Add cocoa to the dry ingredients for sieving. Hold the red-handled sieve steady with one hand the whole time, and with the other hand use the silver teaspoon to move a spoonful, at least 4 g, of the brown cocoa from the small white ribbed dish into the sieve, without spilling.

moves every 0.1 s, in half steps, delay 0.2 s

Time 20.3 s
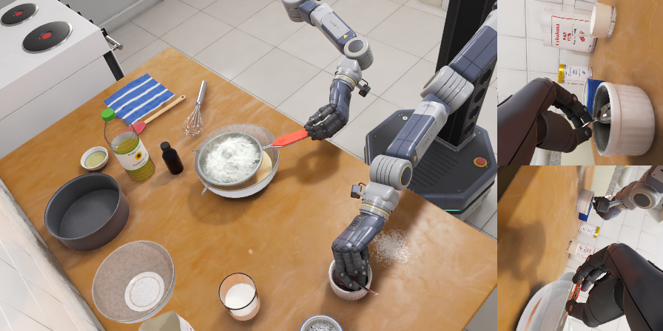C550 R507708444413541473528498404022t515526625i521564625m504561626r488557622l472559609e509680552 L520717344505568427589530533003t515462625i524445626m507445626r490459560l478460555e589692450

L517498518512498507500
L515494507517494511500
L514490500525492513500
L514488492530492516500
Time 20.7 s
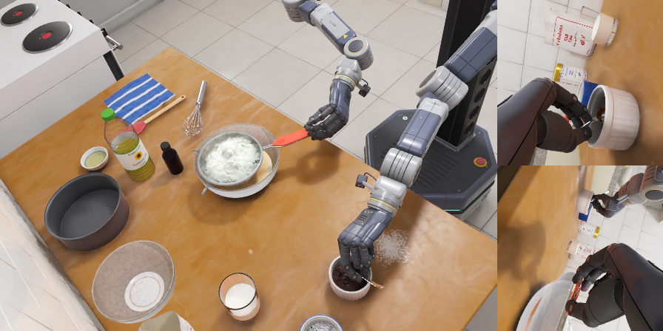C550 R507708444413541473528498404022t515526625i521564625m504561626r488557622l472559609e509680552 L522717349499576435587533537003t515462625i524445626m507445626r490459560l478460555e588696454

L514488490530492516500
L514488490530492516500t502494498m499504499
L513486491532492517500
L511484490530494519500
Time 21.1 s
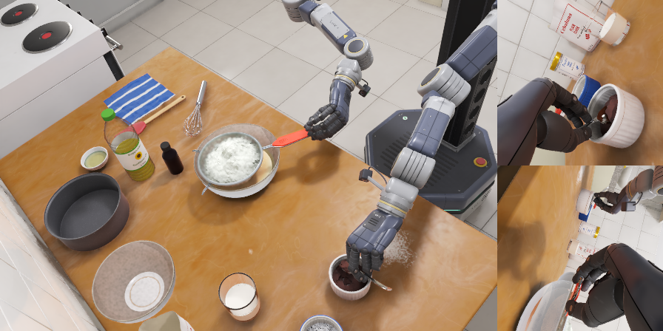C550 R507708444413541473529498404022t515526625i521564625m504561626r488557622l472559609e509680552 L525716348493587452581534549003t515462625i524445626m507445626r490459560l478460555e588691450

L511480490530494519500
L510478492527494517500
L508482495520496513500
L506488499514498509500t500494498m500502499
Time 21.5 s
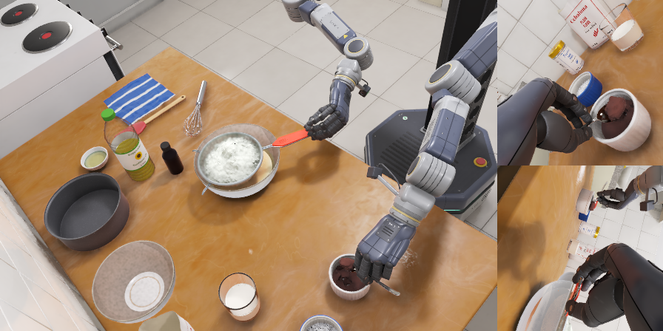C550 R507708444413541473529498404022t515526625i521564625m504561626r488557622l472559609e509680553 L526714346482595473573531561002t516463625i524445626m506446626r490459560l478460555e590682443

L503492502507498504500
L502496504
hold
hold
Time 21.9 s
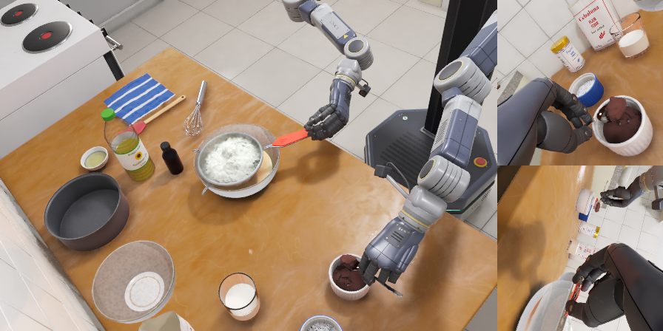C550 R507708444413541473528498404022t515526625i521564625m504561626r488557622l472559609e509680553 L527711345476596484570529566003t516463625i524445626m506445626r490459560l478460555e592678439

L493494512500502500500
L482490524500504500500
L466484543500508500500
L452480557503512499500
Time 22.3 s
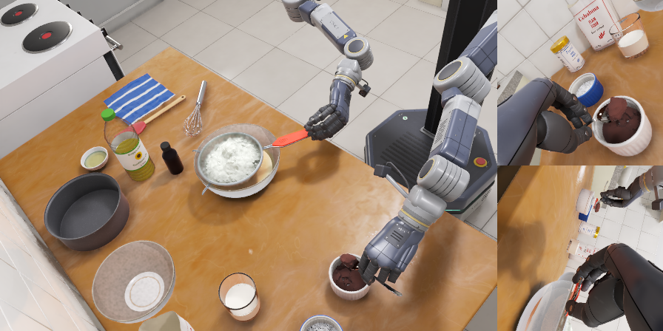C550 R507708444413541473528498404022t515526625i521564625m504561626r488557622l472559609e509680553 L526711346476596484570528566003t516463625i524445626m506445626r490459560l478460555e592678439

L442474570503516499500
L437472574503516499500
L435472577503516499500e472480525
L435474577504518500500e476474523
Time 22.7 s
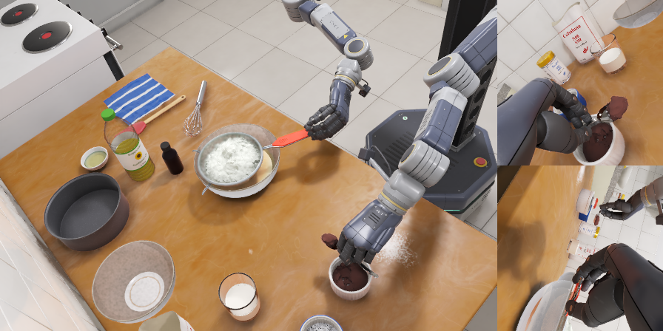C550 R507708444413541473528498404022t515526625i521564625m504561626r488557622l472559609e509680552 L516707357475596487575527560003t516463625i524445626m506445626r490459560l478460555e587678444

L437476578503516502500
L438478577502516504500
L438482577504516505500
L439484575506514509500
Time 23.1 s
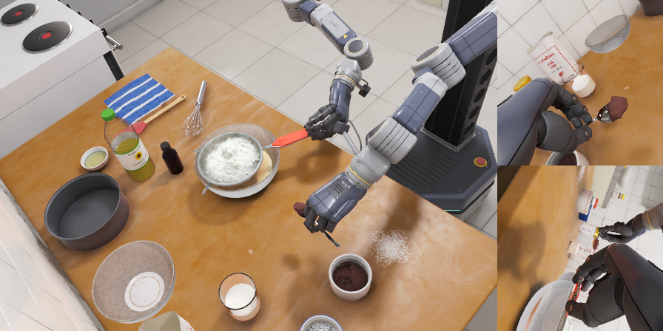C550 R507708444413541473528498404022t515526625i521564625m504561626r488557622l472559609e509680552 L502702374474596493582526550003t516463625i524445626m506445626r490459560l478460555e581675451

L439488578506512513500
L442490577505512515500
L442494577505512515500
L442496577505512518500
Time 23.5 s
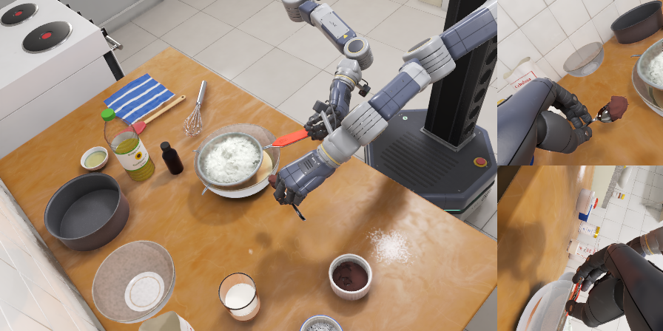C550 R507708444413541473528498404022t515526625i521564625m504561626r488557622l472559609e509680552 L487698391467594500586530542003t516463625i524445626m506445626r490459560l478460555e578673457

L445498576503512518500
L446494570498512515500
L451486559485510509500
L461476544472508506500
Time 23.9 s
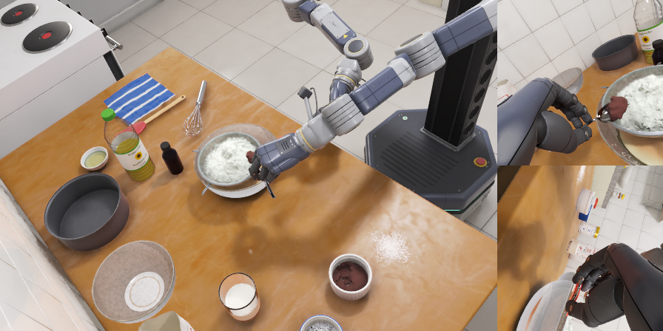C550 R507708444413541473528498404022t515526625i521564625m504561626r488557622l472559609e509680553 L473698408456590506585539535003t516463625i524445626m506445626r490459560l478460555e575675464

L472474530466506502500
L482476517463504498500t499494499
L487478509464504497500e494486513
L490478508464504497500e494490513
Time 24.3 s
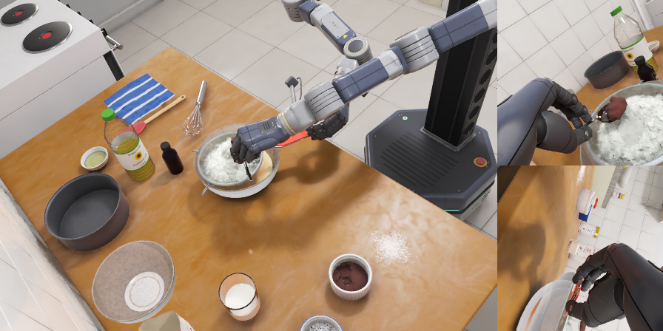C550 R507708444413541473528498404022t515526625i521564625m504561626r488557622l472559609e509680552 L464694418452588493585548522003t516463625i524445626m506445626r490459560l478460555e573674469

L492478509463506498500
L492482509463508498500
L492484509465508499500
L494484510465510499500
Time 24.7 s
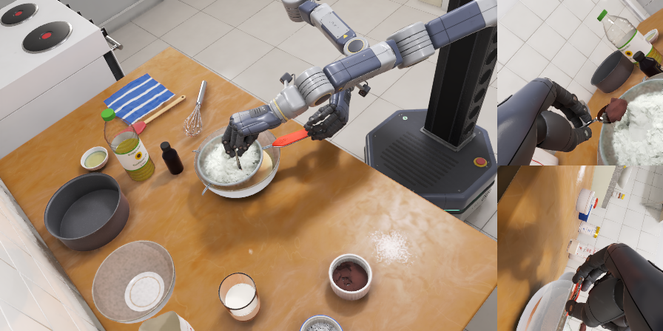C550 R507708444413541473528498404022t515526625i521564625m504561626r488557622l472559609e509680552 L460689419454584471587550505003t515463625i524445626m506445626r490459560l478460555e572673473

L494486513465512499500
L494488513467512500500
L495490511467512500500
L494488510467514500500
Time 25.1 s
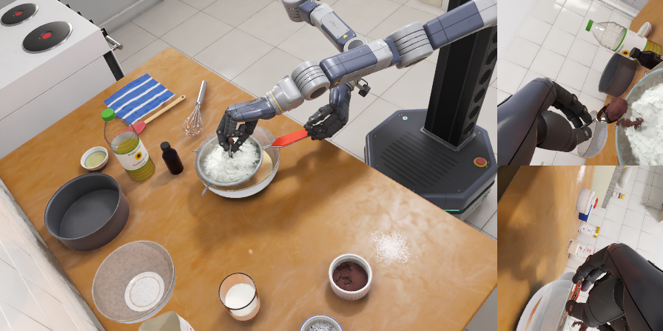C550 R507708444413541473528498404022t515526625i521564625m504561626r488557622l472559609e509680553 L458685420451573453587548485003t515462625i524445626m506445626r490459560l478460555e572675475

L494488513468514499500
L495490511467514500500
L495490511467514500500
L495490511467514500500
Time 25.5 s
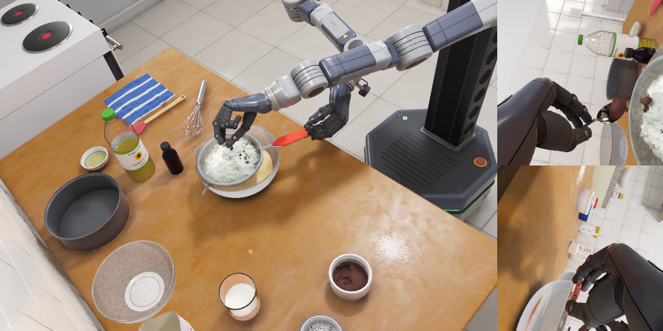C550 R507708444413541473529498404022t515526625i521564625m504561626r488557622l472559609e509680552 L456683422446560441584541465003t515462625i524445626m506445626r490459560l478460555e572678476

L495488511467514500500
L495490508467514500500t501494498
L495490508467514500500
L496492510468514499500
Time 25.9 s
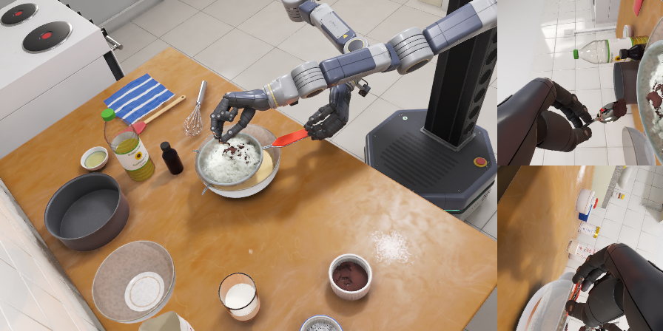C550 R507708445413541473529498404022t515526625i521564625m504561626r488557622l472559609e509680552 L454680424439543434579529447003t515462625i524445626m506445626r490459560l478460555e573680476

L498492506477510500500
L500494504486506500500
L502494504493504500500
L503496502497502501500
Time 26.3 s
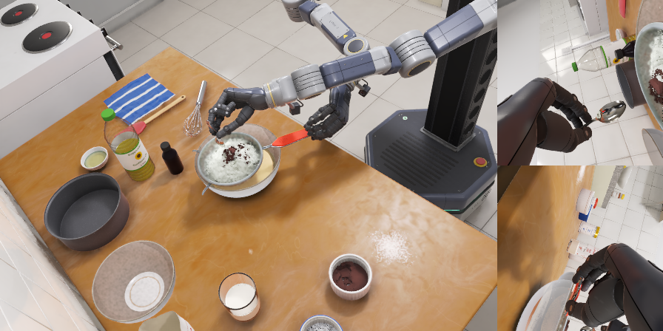C550 R507708444413541473529498404022t515526625i521564625m504561626r488557622l472559609e509680553 L452678426433528432574516434003t515462625i524445626m506445626r490459560l478460555e573681474

hold
hold
hold
hold
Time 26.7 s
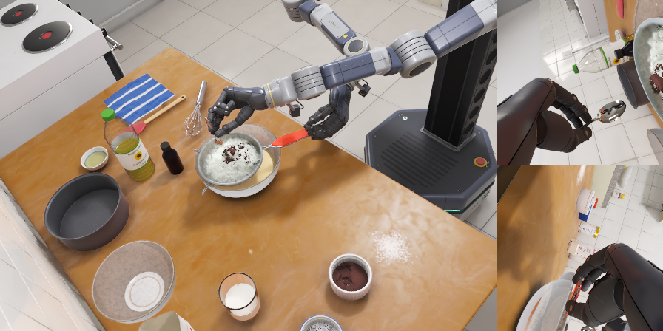C550 R507708445413541473528498404022t515526625i521564625m504561626r488557622l472559609e509680553 L452678426432526432573514432003t515462625i524445626m506445626r490459560l478460555e574681474

hold
L506498502
hold
hold
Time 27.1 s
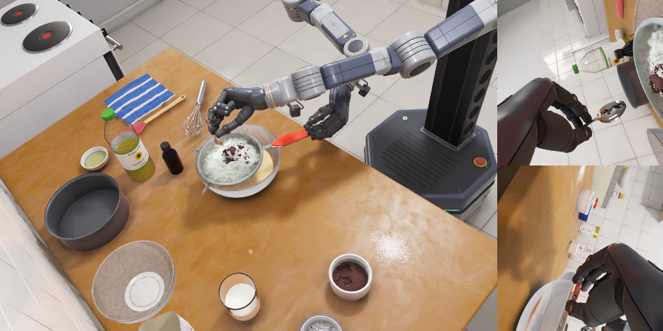C550 R507708445413541473528498404022t515526625i521564625m504561626r488557622l472559609e509680553 L452678426432526432573514433003t515462625i524445626m506445626r490459560l478460555e574681474

hold
L509496494502496497500
L518496483504490493500
L531496465506484490500e498496503
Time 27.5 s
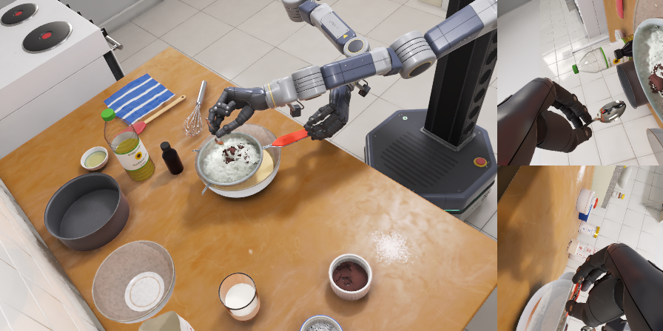C550 R507708444413541473528498404022t515526625i521564625m504561626r488557622l472559609e509680553 L452678426432526432573514432003t515462625i524445626m506445626r490459560l478460555e574682474

L545498451510476488500
L557500436513472487500
L563506431513472487500
L565510427512472489500
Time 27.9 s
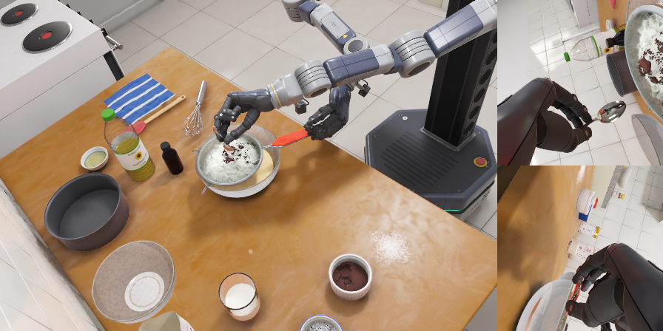C550 R507708445413541473528498404022t515526625i521564625m504561626r488557622l472559609e509680553 L458678418442534426581511442003t515462625i524445626m506445626r490459560l478460555e573682475

L564512429511472490500
L564514429510472492500
L565516430508474495500e504504486
L565518430507474497500
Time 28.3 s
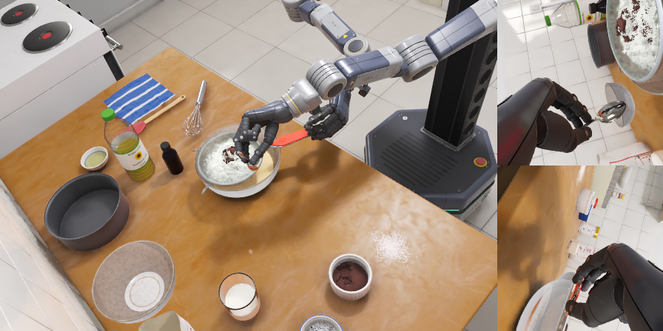C550 R507708444413541473528498404022t515526625i521564625m504561626r488557622l472559609e509680553 L472681402462546419592508462003t515462625i524445626m506445626r490459560l478460555e575683472

L565520430507474497500
L565522430504474498500
L565522430504474498500
L564522432503474499500
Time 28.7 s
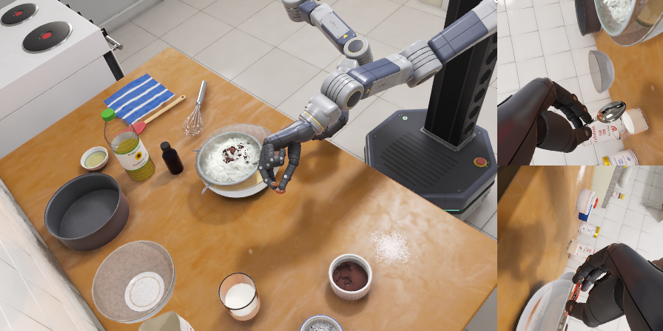C550 R507708444413541473528498404022t515526625i521564625m504561626r488557622l472559609e509680553 L487685386480551417598507481003t515462625i524445626m506445626r490459560l478460555e577686469

L564524432500474500500
L565526434497472501500
L565526434497470501500
L563528433496470500500
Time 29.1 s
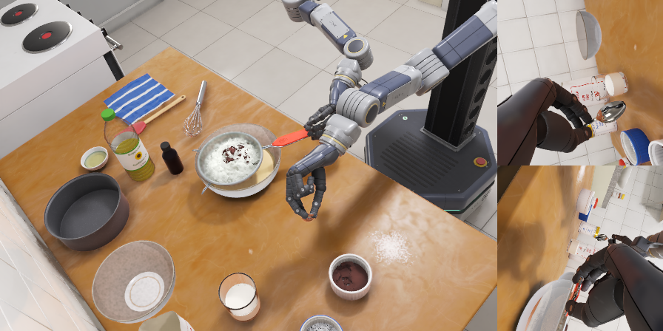C550 R507708444413541473528498404022t515526625i521564625m504561626r488557622l472559609e509680553 L501691370498553415600506501003t515462625i524445626m506445626r490459560l478460555e580688463

L562528435493470500500e513502475
L557526444490470501500
L549522453488470500500
L536516466488476500500
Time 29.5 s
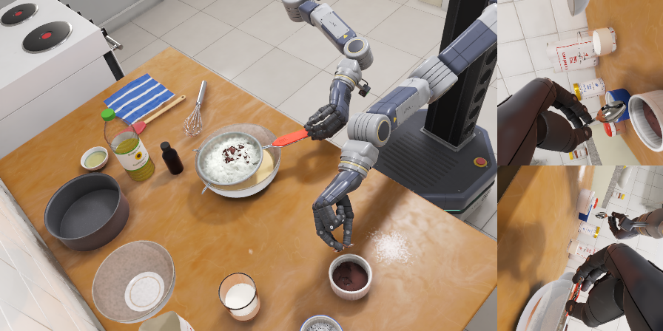C550 R507708444413541473528498404022t515526625i521564625m504561626r488557622l472559609e509680553 L516697354517550415597507524003t515462625i524445626m506445626r490459560l478460555e583690458

L522508481493486500500
L510502495497494501500
hold
hold
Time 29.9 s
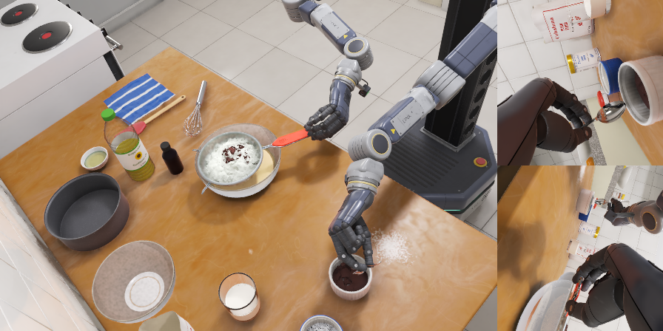C550 R507708444413541473528498404022t515526625i521564625m504561626r488557622l472559609e509680552 L524701346532544416591509540003t515462625i524445626m506445626r490459560l478460555e586690453

hold
hold
hold
hold
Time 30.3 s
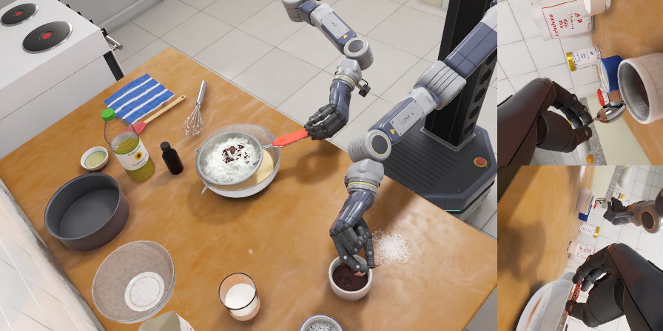C550 R507708444413541473528498404022t515526625i521564625m504561626r488557622l472559609e509680552 L524701346532544416591510540003t515462625i524445626m506445626r490459560l478460555e586690453

hold
L501510503498500499500
L501524503498500496500
L503534502496502495500
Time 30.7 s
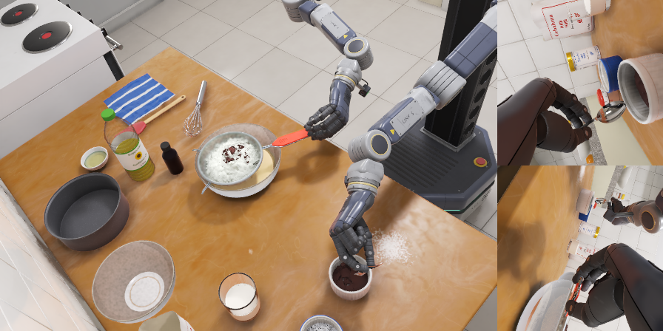C550 R507708444413541473528498404022t515526625i521564625m504561626r488557622l472559609e509680552 L524701346532544416591510540003t515462625i524445626m506445626r490459560l478460555e586690453

L503538502493504496500
L503540502
L503534502501502503500
L505520503511506512500
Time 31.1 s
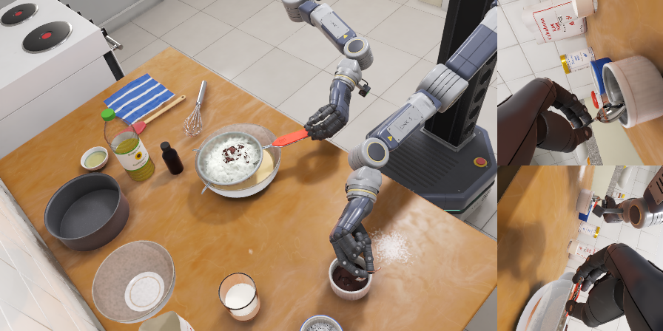C550 R507708444413541473528498404022t515526625i521564625m504561626r488557622l472559609e509680552 L524709346533540414592508539003t515462625i524445626m506445626r490459560l478460555e588693453

L507506507521508520500
L509498508522508525500
L510502511523506527500
L508504517526506526500
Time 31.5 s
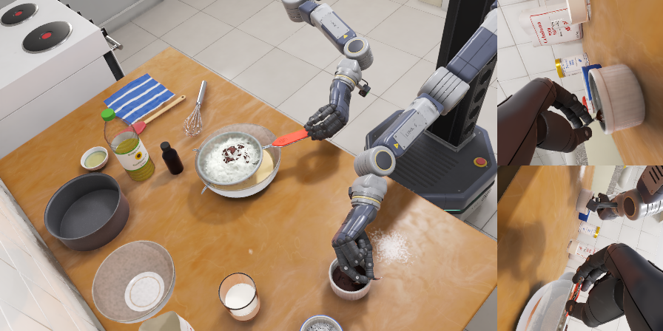C550 R507708444413541473528498404022t515526625i521564625m504561626r488557622l472559609e509680552 L524714346526549417592513536003t515462625i524445626m506445626r490459560l478460555e589696454

L506504520527506524500e493498512
L509500513528502523500
L511496502528498523500
L513492494528496523500
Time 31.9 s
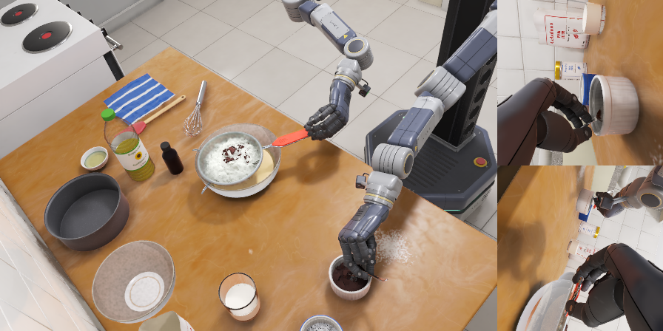C550 R507708444413541473528498404022t515526625i521564625m504561626r488557622l472559609e509680552 L525716349511568427591524535003t515462625i524445626m506445626r490459560l478460555e588698457

L514490490530496524500
L515490488531494522500
L515488488529492521500
L509486489529492521500
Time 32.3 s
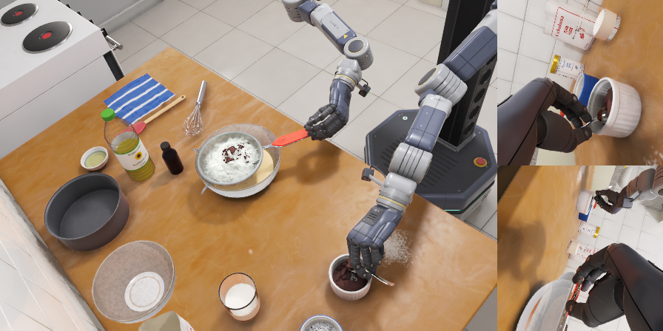C550 R507708444413541473528498404022t515526625i521564625m504561626r488557622l472559609e509680552 L527716349499583445585530543003t515462625i524445626m506445626r490459560l478460555e588693453

L505484489529492521500
L500482488529492521500
L497484489528494520500
L498486492521496516500
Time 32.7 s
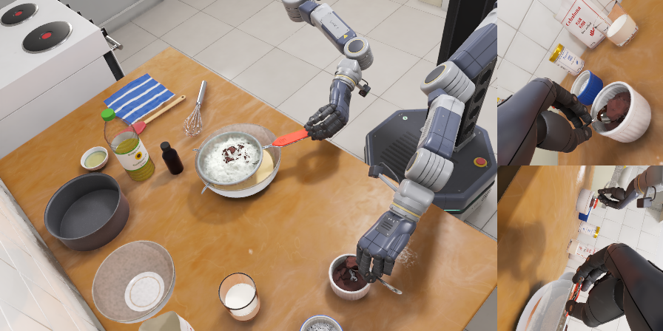C550 R507708444413541473528498404022t515526625i521564625m504561626r488557622l472559609e509680553 L528714346487593465577532555003t515462625i524445626m506445626r490459560l478460555e589686446

L498490496512498510500
L499492502
hold
hold
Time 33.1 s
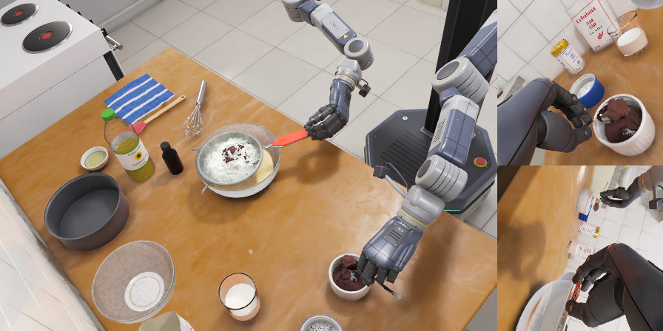C550 R507708444413541473528498404022t515526625i521564625m504561626r488557622l472559609e509680553 L527711345477595480571530563003t515462625i524445626m506445626r490459560l478460555e592678439

hold
hold
L495496511
L483490523502504501500
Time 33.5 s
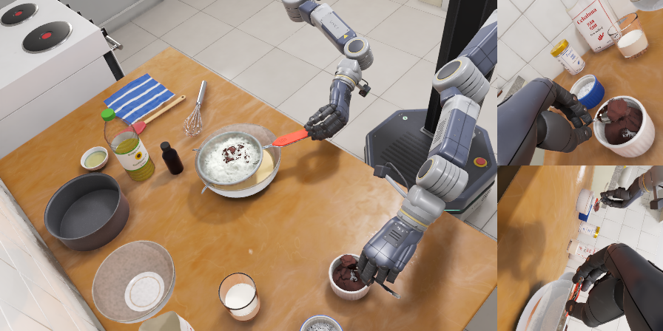C550 R507708444413541473528498404022t515526625i521564625m504561626r488557622l472559609e509680552 L527711345477595480571531563003t515462625i524445626m506445626r490459560l478460555e592678439

L465484544503508499500
L451478559504510498500
L441476571504514498500
L438472577503516499500
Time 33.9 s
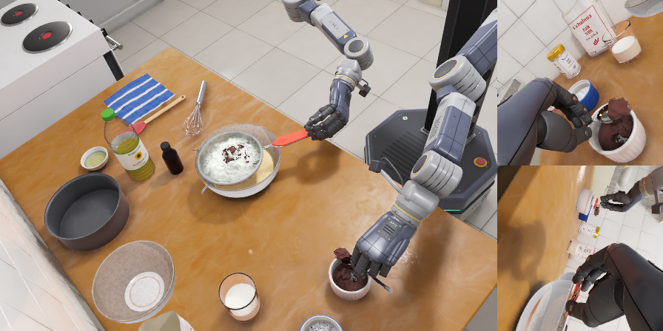C550 R507708444413541473528498404022t515526625i521564625m504561626r488557622l472559609e509680552 L522709349476595482573530561003t515462625i524445626m506445626r490459560l478460555e589678442

L435472577503516499500e474482531
L435472577504514498500e477476526
L437476578504514500500e478478524
L437478578505514503500
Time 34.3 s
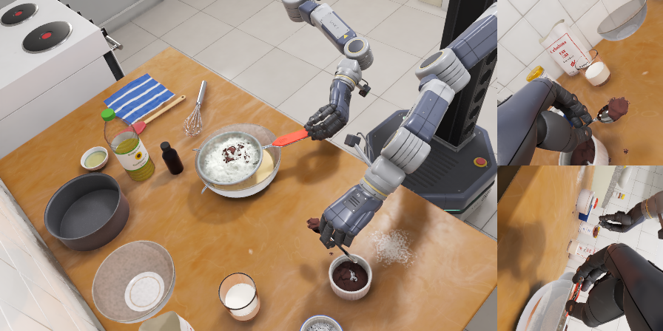C550 R507708444413541473528498404022t515526625i521564625m504561626r488557622l472559609e509680552 L508704365476596487580527553003t515462625i524445626m506445626r490459560l478460555e583676449

L438482579504514505500
L438484579505514508500
L439488578505512510500
L442490577506512513500
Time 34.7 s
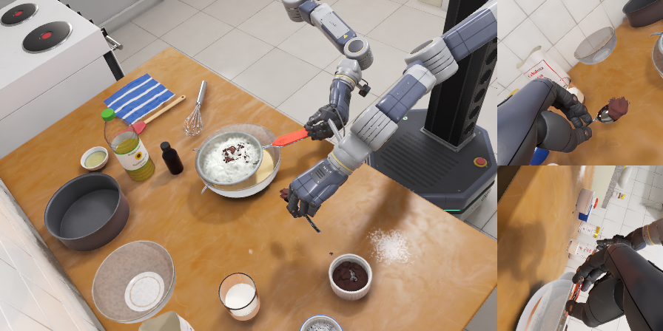C550 R507708444413541473528498404022t515526625i521564625m504561626r488557622l472559609e509680552 L494700383473596493585527546003t515462625i524445626m506445626r490459560l478460555e579673455

L443496580508512514500
L444496578507510516500
L445496576504510517500
L445492572498512515500
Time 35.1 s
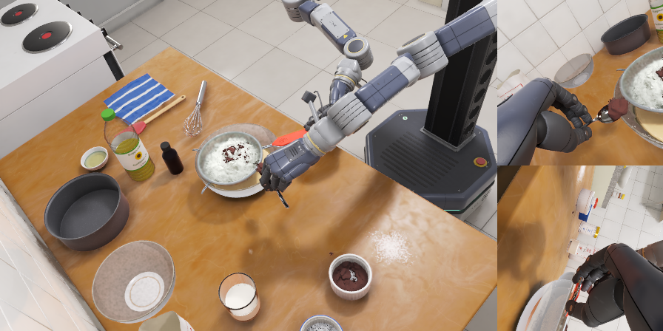C550 R507708444413541473528498404022t515526625i521564625m504561626r488557622l472559609e509680553 L480698400465594500586533539003t515462625i524445626m506445626r490459560l478460555e575673462

L451486559484510511500
L461478544471508505500
L474474526466508502500
L482474514465506499500
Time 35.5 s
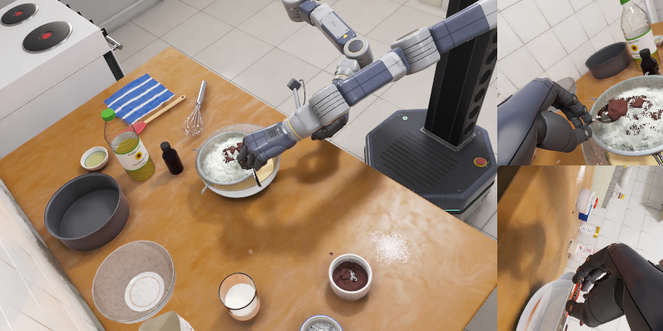C550 R507708444413541473528498404022t515526625i521564625m504561626r488557622l472559609e509680553 L467696415455589500585542531003t515462625i524445626m506445626r490459560l478460555e573674468

L487476509463504498500
L490478508463506498500
L492482509463508498500
L491482511463508498500
